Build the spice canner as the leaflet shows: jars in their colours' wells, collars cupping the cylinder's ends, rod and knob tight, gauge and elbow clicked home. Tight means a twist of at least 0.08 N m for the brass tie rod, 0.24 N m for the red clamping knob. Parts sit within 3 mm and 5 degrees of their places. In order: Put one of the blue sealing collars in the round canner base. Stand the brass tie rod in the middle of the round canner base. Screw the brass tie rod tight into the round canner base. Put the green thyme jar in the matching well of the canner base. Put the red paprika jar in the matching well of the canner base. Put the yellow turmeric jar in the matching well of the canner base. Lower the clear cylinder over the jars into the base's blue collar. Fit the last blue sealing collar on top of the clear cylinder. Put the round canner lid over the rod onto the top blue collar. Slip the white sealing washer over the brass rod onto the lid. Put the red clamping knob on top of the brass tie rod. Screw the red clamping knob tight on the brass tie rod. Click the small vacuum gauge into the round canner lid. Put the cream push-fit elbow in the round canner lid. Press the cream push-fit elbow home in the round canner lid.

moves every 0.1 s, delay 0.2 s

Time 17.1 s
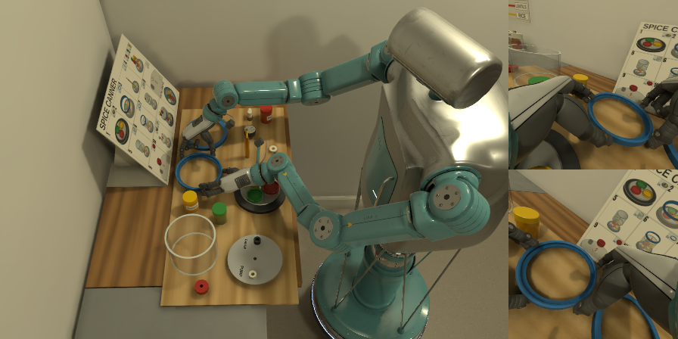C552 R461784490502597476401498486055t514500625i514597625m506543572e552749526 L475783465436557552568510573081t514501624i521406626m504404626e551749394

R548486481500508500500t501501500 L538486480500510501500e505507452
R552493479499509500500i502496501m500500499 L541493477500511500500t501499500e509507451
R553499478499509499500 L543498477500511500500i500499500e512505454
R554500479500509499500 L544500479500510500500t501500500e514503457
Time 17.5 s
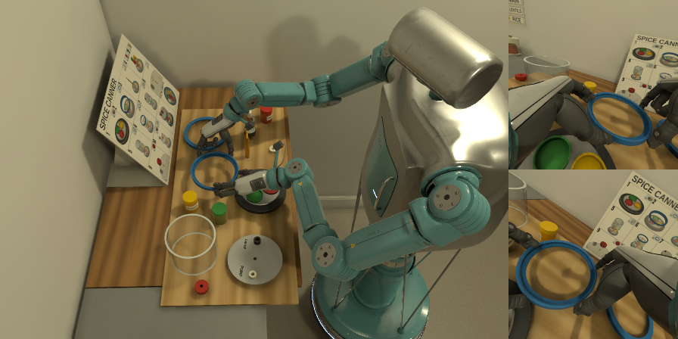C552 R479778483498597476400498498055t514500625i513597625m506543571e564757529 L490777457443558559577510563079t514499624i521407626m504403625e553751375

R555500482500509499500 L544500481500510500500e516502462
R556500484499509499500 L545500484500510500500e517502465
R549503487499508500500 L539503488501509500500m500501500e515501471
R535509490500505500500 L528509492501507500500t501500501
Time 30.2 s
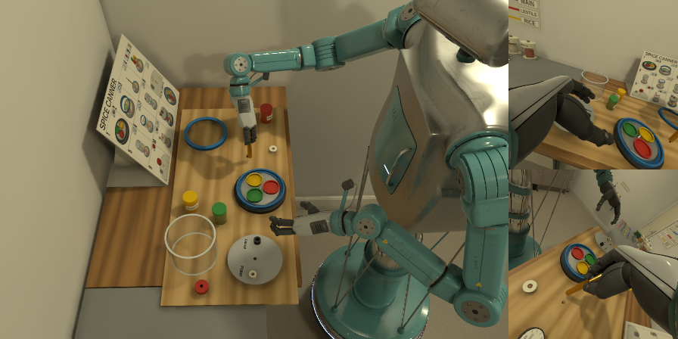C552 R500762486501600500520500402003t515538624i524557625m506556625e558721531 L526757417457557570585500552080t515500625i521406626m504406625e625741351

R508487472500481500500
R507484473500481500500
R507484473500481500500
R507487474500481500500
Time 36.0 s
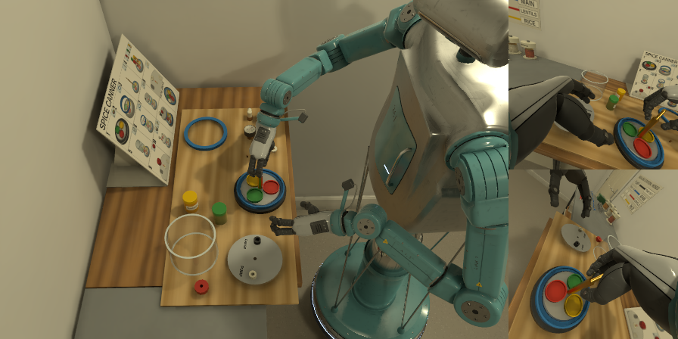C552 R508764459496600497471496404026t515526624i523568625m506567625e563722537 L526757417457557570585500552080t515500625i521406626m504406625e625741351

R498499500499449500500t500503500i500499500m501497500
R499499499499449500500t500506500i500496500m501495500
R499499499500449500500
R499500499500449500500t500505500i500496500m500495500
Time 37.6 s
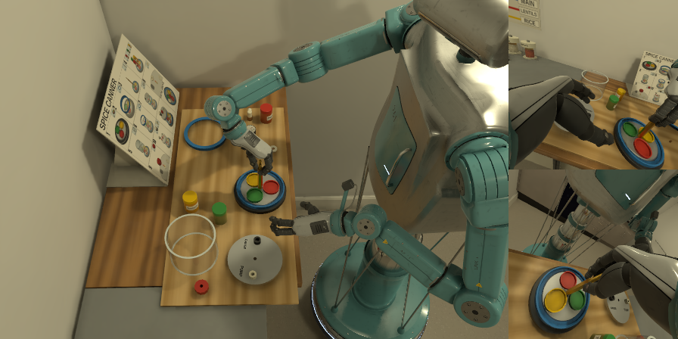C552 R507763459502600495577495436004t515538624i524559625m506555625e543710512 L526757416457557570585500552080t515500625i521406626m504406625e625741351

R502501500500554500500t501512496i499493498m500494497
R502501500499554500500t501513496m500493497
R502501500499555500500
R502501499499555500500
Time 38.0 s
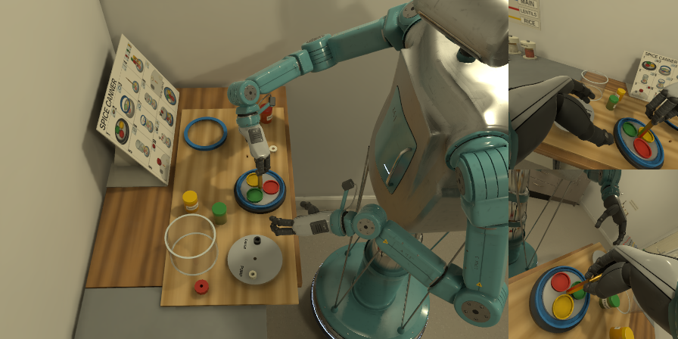C552 R508763459497600496511496401004t515538624i524558625m506555625e556718532 L526757417457557570585500552080t515500625i521406626m504406625e625741351

R502501498499554500500
R501501498499554500500
R501501498500554500500e522531479
R500501498500554500500
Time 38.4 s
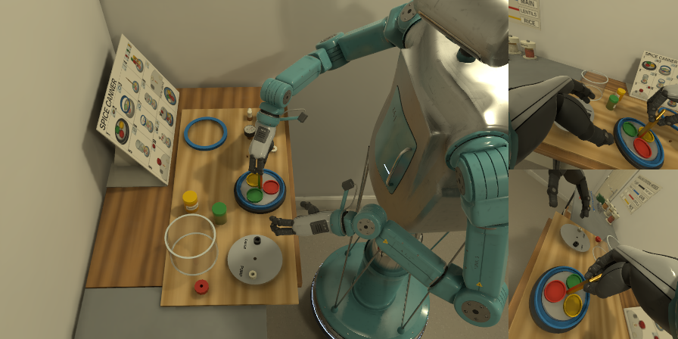C552 R508763459495600498437496422004t515538625i524558625m506555625e567726537 L526757417457557570585500552080t515500625i521406626m504406625e625741351

R500501498500555500500
R499501498500555501500
R499501498501555501500t501507498i499497499m500497499
R499501498501555500500t500501500i500501500m500501500e499508439
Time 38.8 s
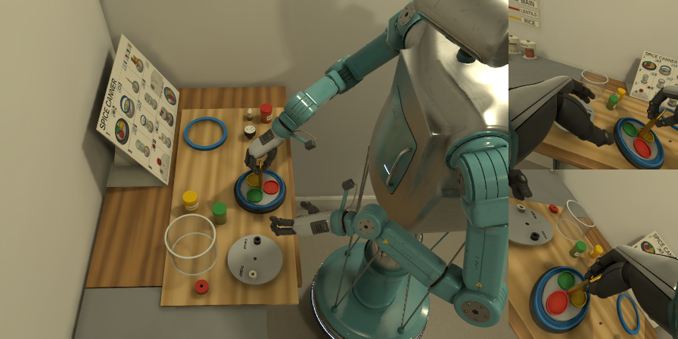C552 R508763459495600502401496489004t514537625i524557625m506555625e573738520 L526757417457557570585500552080t515500625i521406626m504406625e625741351

R499501498501545500500t500499500
R500500499501527500500t500499500i500502500m500502500
R500500500501509500500t501499500i500503500m500502500
R500500500501498500500t501498500i500503500m500503500
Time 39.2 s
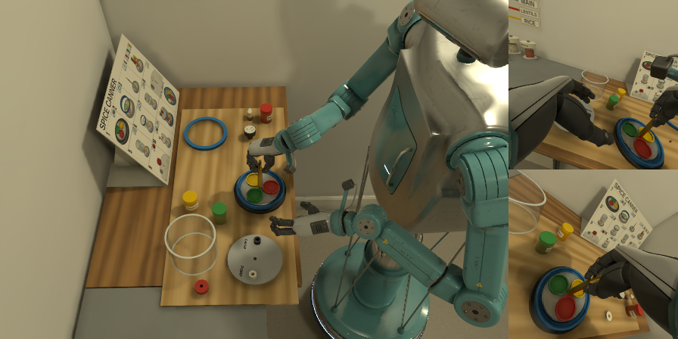C552 R508763459497600504412496548008t513535625i524559625m506557626e573740501 L526757417457557570585500552080t515500625i521406626m504406625e625741351

R500501500500483500500t501491499i500509500m500510499
R500501500500464500500t501489499m500510500
R500500501500451500500t501493499i500505500e500494555
R501500502500446500500m500503500
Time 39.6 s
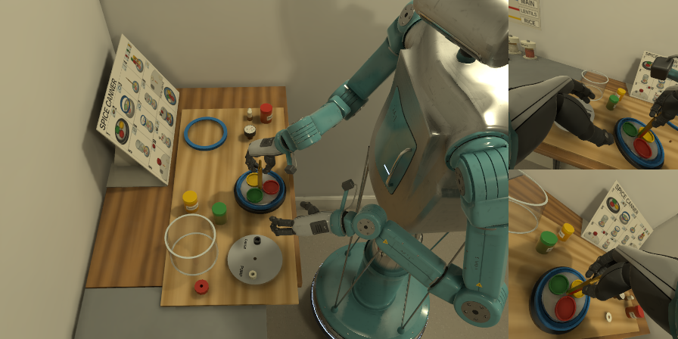C552 R508764458496600504403495526022t515529624i524566625m506565625e573740508 L526757416457557570585500552080t515500625i521406626m504406625e625741351

R501500502499446500500
R500500501499446500500
R499499501499446500500
R499499501499446499500
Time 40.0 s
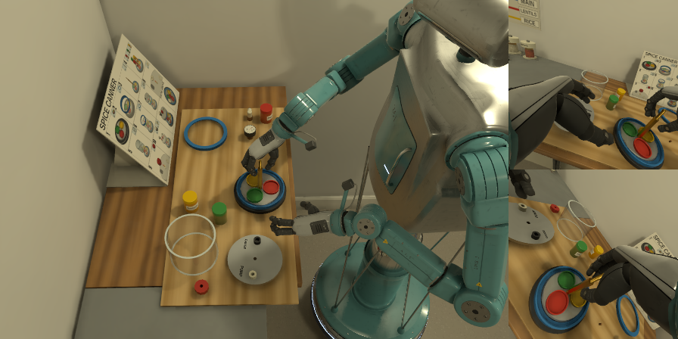C552 R508764459494600501413495450027t515526624i524568625m506568625e571733530 L526757417457557570585500552080t515500625i521406626m504406625e625741351

R498499501499446499500
R498499501499446500500
R497499501499447500500
R498499500499447499500
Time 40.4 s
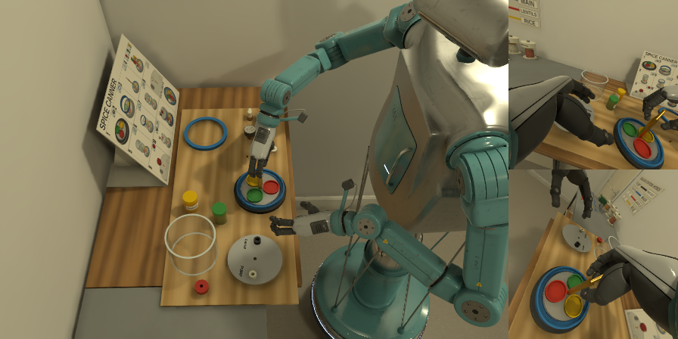C552 R508764459496600497474496404027t515526624i524568625m506568625e561720538 L526757417457557570585500552080t515500625i521406626m504406625e625741351

R498499499499446499500t500505500i500496500m500496500
R498499499499445500500
R499499499500446500500i500496500m500496500
R499500499500446501500t500503500i500496500m500495500
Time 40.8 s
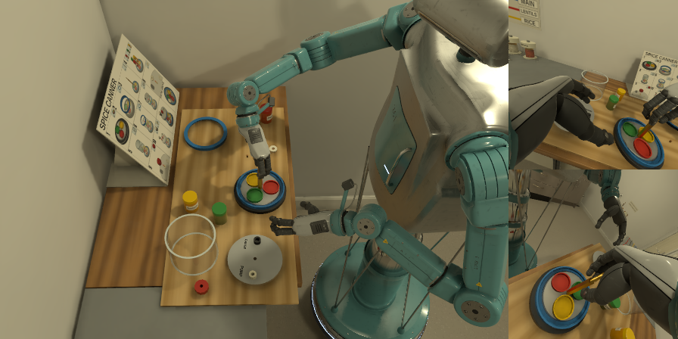C552 R507764459500600494549494413021t515529624i524565625m506565625e548713523 L526757417457558570585500552080t515500625i521406626m504406625e625741351

R500499499500458500500t500503500i500496500
R500499499501478500500i500496500m500495500
Rt500503500i500495500m500495500
Rt500503500i500495500m500495500
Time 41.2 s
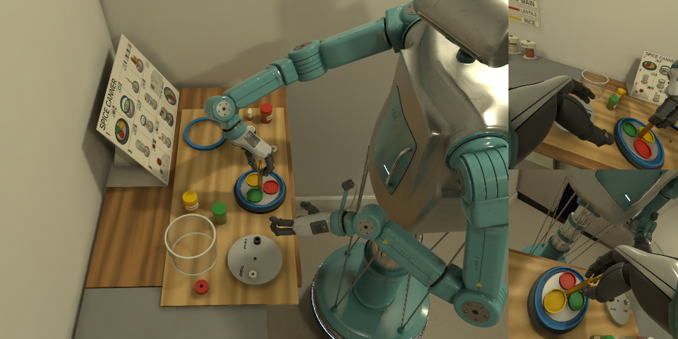C552 R507763459504600494588494454013t515532624i524561625m506560625e541706505 L526757416457557570585500552080t515500625i521406626m504406625e625741351

Rt500503500i500495500m500495500
Rt500503500i499500500m501500500
Rt500501499i499498499m500499499
Rt500506498i498496498m500497498
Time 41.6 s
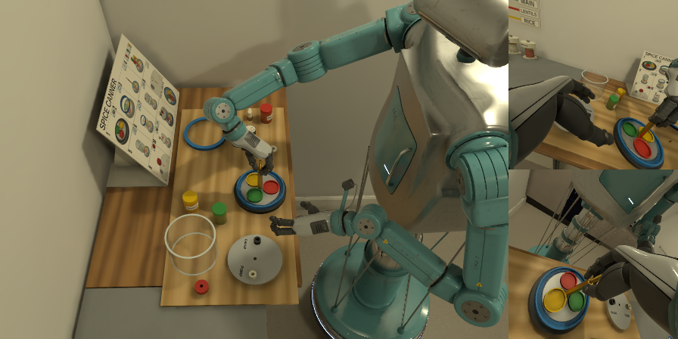C552 R508763459503600495589495454008t516535624i524558626m506556626e541706505 L526757417457557570585500552080t515500625i521406626m504406625e625741351

Rt501510496i499492497m499494497
R500501501500512500500t501511496m500494497
R500501501500533500500
R501500501500548500500t501510497i498493498
R501500501500553500500
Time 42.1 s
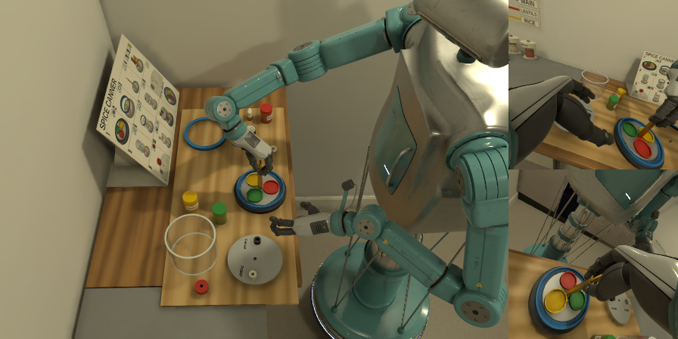C552 R507764459502600495577495437005t515536623i525557625m506555625e543709512 L526757416457557570585500552080t515500625i521406626m504406625e625741351

R501501501500554500500e531518552
R501501501499555500500
R501501501499554500500
R502501500499553500500
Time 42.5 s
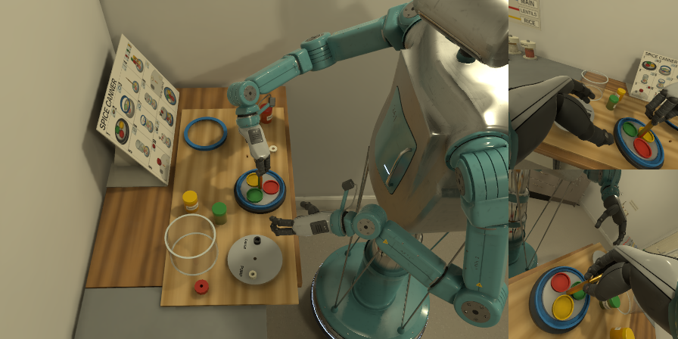C552 R508764459498600495511496401005t515536623i524557625m507555625e555717533 L526757417457557570585500552080t515500625i521406626m504406625e625741351

R502501500500552500500
R502501499500553500500e524525497
R501501499500554500500
R501501499500555500500
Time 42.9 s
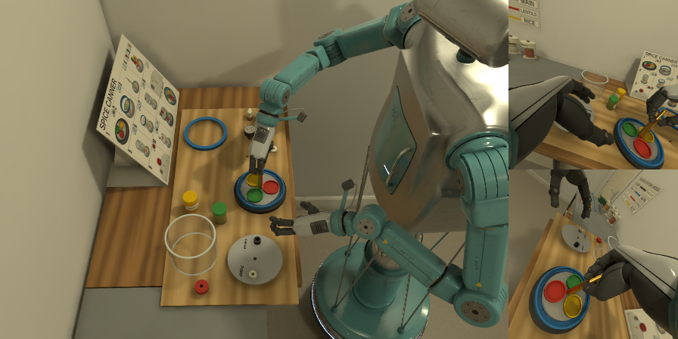C552 R508764459495600498439496421005t515536623i524557625m507555625e565724538 L526757417457557570585500552080t515500625i521406626m504406625e625741351

R501501498500555501500
R500500498500555501500
R500500499500555500500t501505499i499496499m500497499
R500501498501555500500t500501500i500499500m500499500
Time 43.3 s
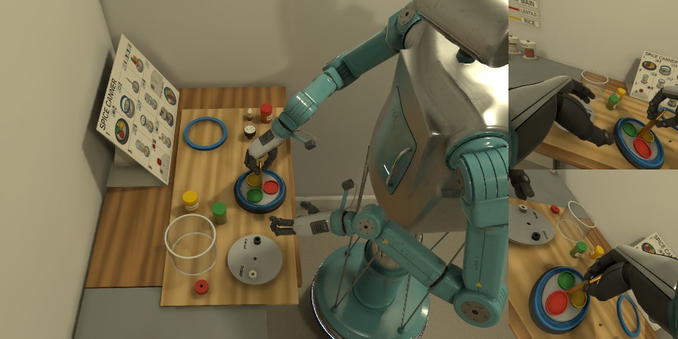C552 R508764459495600502401495487005t515536623i524557625m507555625e571736522 L526757417457557570585500552080t515500625i521406626m504406625e625742351

R500500498501546500500t500499500i500501500m500501500
R501500499501528500500i500502500m500502500e496499468
R500501499501511500500t501498500i500503500m500502500
R500500499501499500500t501498500i500503500m500503500
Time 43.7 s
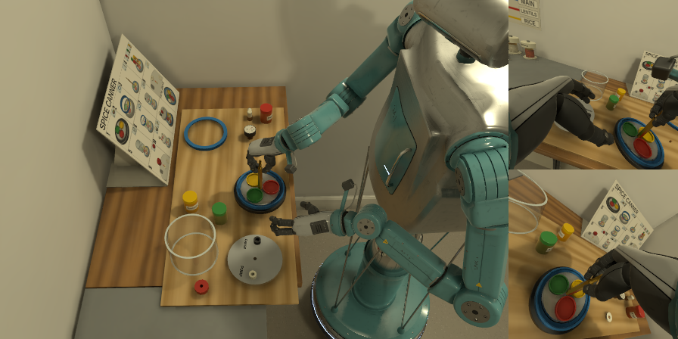C552 R508763459497600504412495547008t514534624i524558626m507557625e571739503 L526757417457557570585500552080t515500625i521406626m504406625e625741351

R500500500500485500500t501492500i500509500m500510500
R500500501500466500500t500492500m500512500
R501501502500452500500t500495500m500507500e501493554
R501500502500447500500
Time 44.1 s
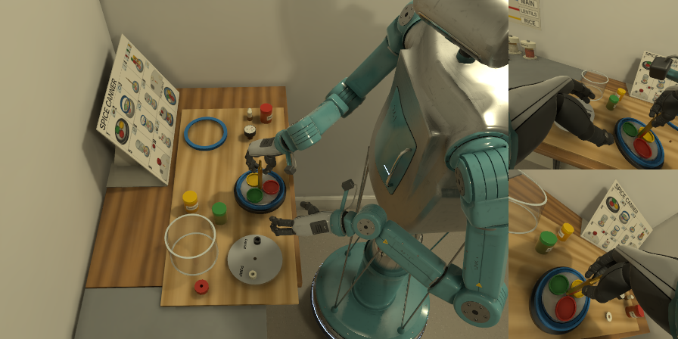C552 R508764458496600504404495527022t515528624i524566626m507565625e572739509 L526757416457557570585500552080t515500625i521406626m504406625e625741351

R500500501499446500500
R500499500499446500500
R500499501499446500500
R499500502499446499500
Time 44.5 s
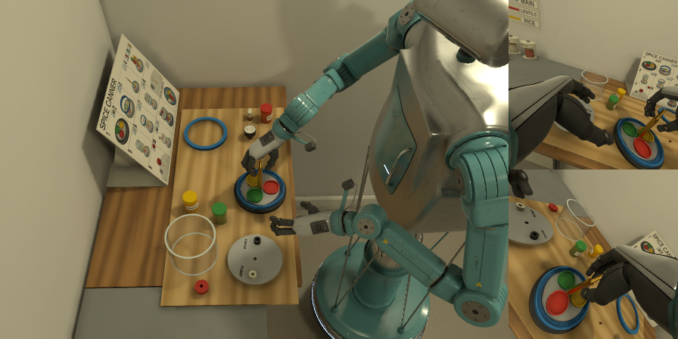C552 R508764459494600501412495452026t515527624i524568626m507568625e570731531 L526757417457557570585500552080t515500625i521406626m504406625e625741351

R498499502499446499500
R497498501499448500500
R497499501499448500500
R498499500499447500500
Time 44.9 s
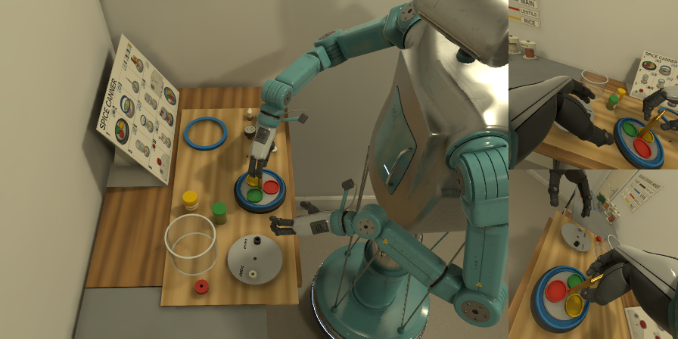C552 R508764459496600497471496405026t515527624i524568626m507568625e561719539 L526757417457557570585500552080t515500625i521406626m504406625e625741351

R498499499499446500500t500503500i499494499m500496500
R499499499499446500500t500504500
R499499499500446500500i500494500m500495501
R499499498500446500500t500503500i500496500m500495500
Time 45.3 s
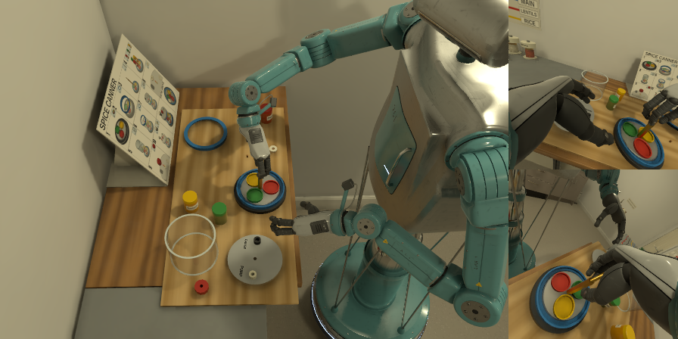C552 R508764459500600494545495411021t515529624i524564625m507565625e549713525 L526757417457558570585500552080t515500625i521406626m504406625e625741351

R499499498500454500500t500503500i500496500m500495500
R500499499501474500500i500495500m500494500
R500500501t500503500i500496500m500495500
Rt500503500i500501500m500495500
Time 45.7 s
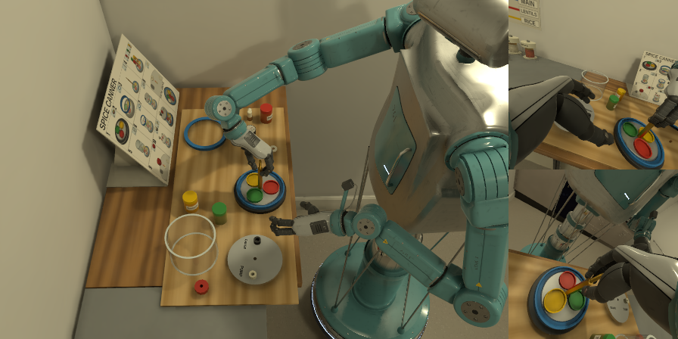C552 R507763459504600494588494453012t515532624i524559625m507559625e540705505 L526757416457557570585500552080t515500625i521406626m504406625e625741351

Rt500503501i500501500m500494500
Rt500503501m500499500
Rt500502499i500497499m499497498
R500501501500502500500t500507497i499494499m499495497
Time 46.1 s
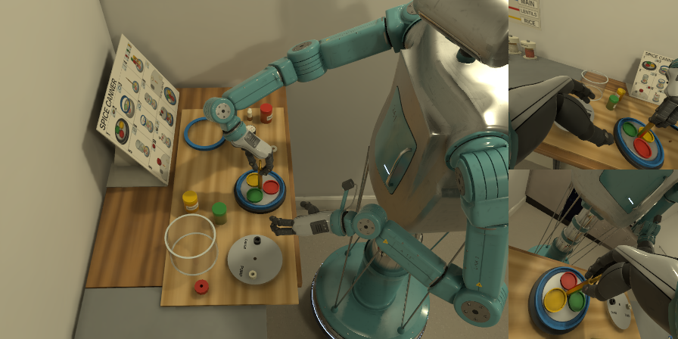C552 R508763459504600495589495454009t515534625i524559626m507556627e540705505 L526757417457557570585500552080t515500625i521406626m504406625e625741351

R500501501500518500500t501511496i498492498m499492496
R500501501500538500500t501511496
R501501502500551500500t501512497i499493498m500493497
R501501502500554500500t501511496e529519557
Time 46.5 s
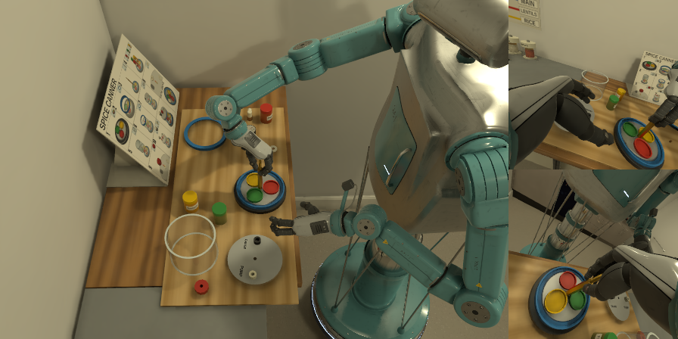C552 R508764459502600495574495433005t515536624i523557626m506555625e543709514 L526757416457557570585500552080t515500625i521406626m504406625e625741351

R501501501500555500500
R501501501499555500500
R502501501499554500500
R502501500499552500500e531521517
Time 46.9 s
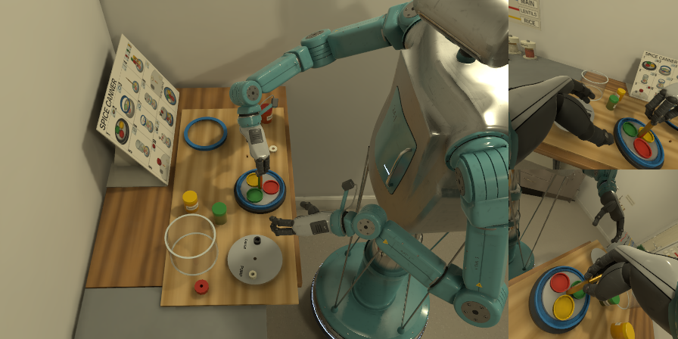C552 R508764459497600496505496400005t515536624i524557626m507555626e555716534 L526757417457557570585500552080t515500625i521406626m504406625e625741351

R502501500500552500500
R502501499500554500500
R502501499500555500500
R502501499500555501500
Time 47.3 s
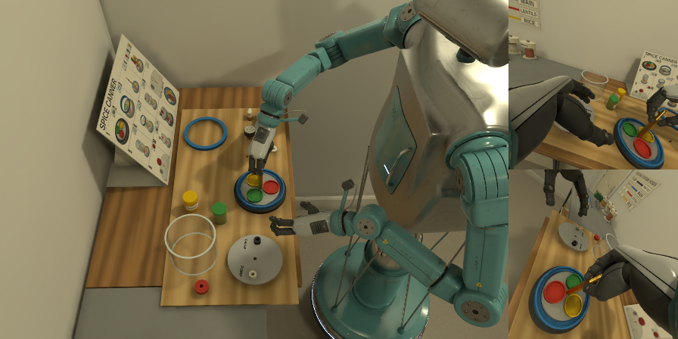C552 R508764459495600499435496424005t515536624i524557626m507555626e566725537 L526757417457557570585500552080t515500625i521406626m504406625e625741351

R501501498500555501500
R501500498500555500500t502510497m499494497
R500500498500555500500t501505499i499498499m500497499
R500500498500554500500t500500499i500501500m500501500
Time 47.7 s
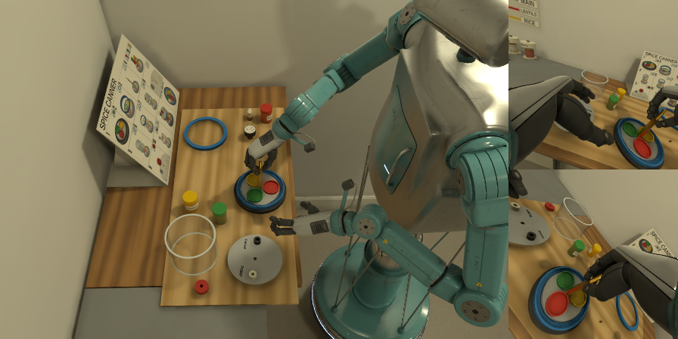C552 R508764459495600502400496493005t515535624i524557626m507555625e572736520 L526757417457558570585500552080t515500625i521406626m504406625e625741351

R501500498501541500500t500499500i500502500
R501500498501523500500t500499500i500502500m500502500
R501500499501507500500t501498500i500503500m500502500
R501500500500496500500t501497500i500504500m500503499
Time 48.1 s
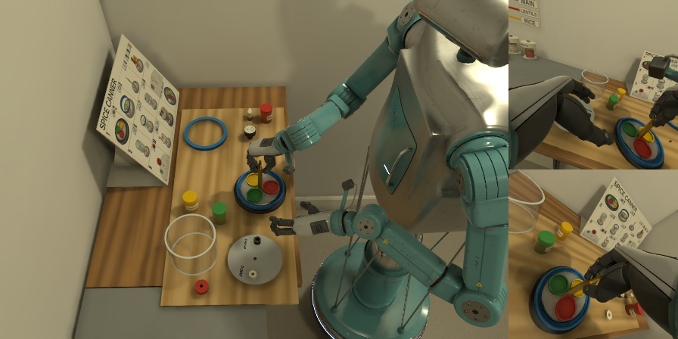C552 R508764459498600505413496548009t514533624i524558626m507557626e572739501 L526757417457557570585500552080t515500625i521406626m504406625e625741351

R500500500500479500500t500492500i500509500m500512499
R500501501500461500500t500494501i500507500m500512499e501498545
R500501502500450500500m500508500
R500500502499446500500m500501500
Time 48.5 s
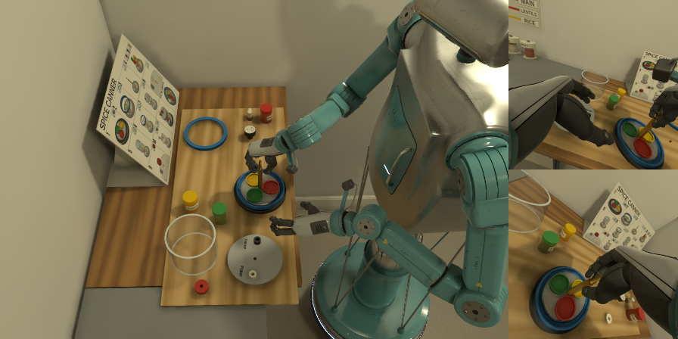C552 R508764458496600504403495522024t515527624i524566625m507567625e572739510 L526757416457557570585500552080t515500625i521406626m504406625e625741351

R500499501499445500500
R500499500499446500500
R500499501499446500500
R499500502499446499500
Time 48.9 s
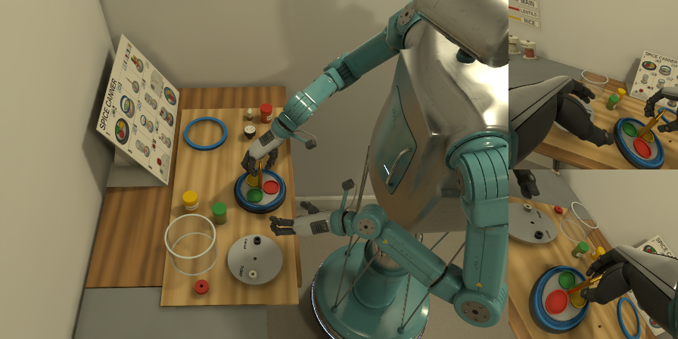C552 R508764459494600501415496447026t515526625i524567626m507568625e570731532 L526757417457557570585500552080t515500625i521406626m504406625e625741351

R498499502499447499500
R497499501499449500500
R497499500498448500500
R498499499499447499500t500502500i500499500
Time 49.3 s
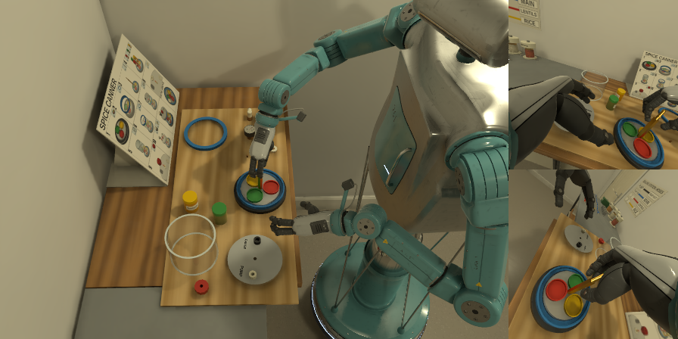C552 R508764459496600497476496403026t515526625i524567626m507568625e561719538 L526757417457557570585500552080t515500625i521406626m504406625e625741351

R499499499499446500500t500507500i500494500m500496501
R499499499499446500500
R499499499500446500500t500506500i500494500m500495500
R499499498500446500500t500506500i500494500m500494500
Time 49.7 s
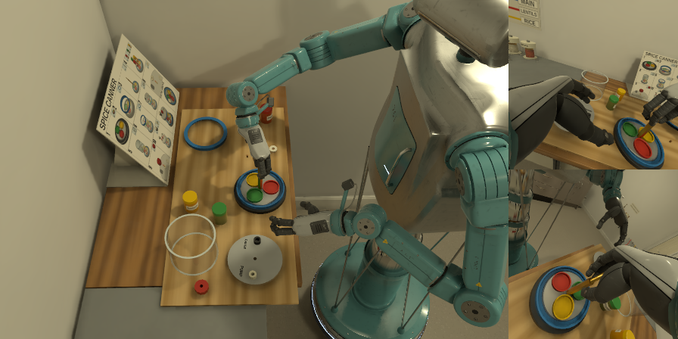C552 R508764459500600494550494414018t515531625i524563626m507565626e548713523 L526757417457558570585500552080t515500625i521406626m504406625e625741351

R499499499500460500500t500505500i500494500m500494500
R500499500501481500500t500505500i499494500m500494500
R500500501501495501500t500500499i499498499m500494499
Ri499499499m500494499
